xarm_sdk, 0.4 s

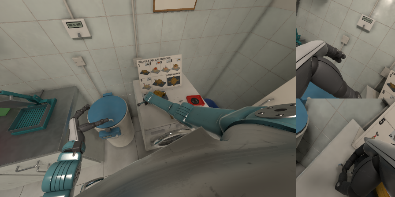R 562 -237 19, 4 -1 -100, 98 -20 4, 2, tips 18 33 107, 18 57 109, 6 44 65. L 388 79 334, 54 -77 -33, -84 -54 -12, 96, tips 15 12 123, 21 -106 124, 4 -106 125. Base. Camera 86 -33 725, 56 -27 -78, -44 -90 0
right.set_servo_cartesian([561.6, -236.6, 19.1, 177.8, 0.1, 78.6])
right.set_gripper_position(18)
right.move_thumb(18.1, 33.2, 106.6)
right.move_index(18.4, 56.7, 108.5)
right.move_middle(6.3, 43.7, 65.3)
left.set_servo_cartesian([388.2, 79.4, 334.1, -160.2, -69.6, -75.9])
left.set_gripper_position(850)
left.move_thumb(15.1, 11.9, 123.1)
left.move_index(21.2, -105.6, 124.3)
left.move_middle(4.1, -106.2, 125.3)
base.move(0.0, 0.0, 0.0)

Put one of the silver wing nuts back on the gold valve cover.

right.set_servo_cartesian([573.9, -285.3, 78.7, 177.9, 0.0, 78.7])
right.set_gripper_position(0)
right.move_thumb(18.1, 37.4, 104.2)
right.move_index(19.7, 49.6, 105.0)
right.move_middle(6.3, 44.7, 62.8)
left.set_servo_cartesian([388.1, 79.2, 334.2, -160.2, -69.6, -75.9])
base.move(-0.3, -0.1, 0.0)
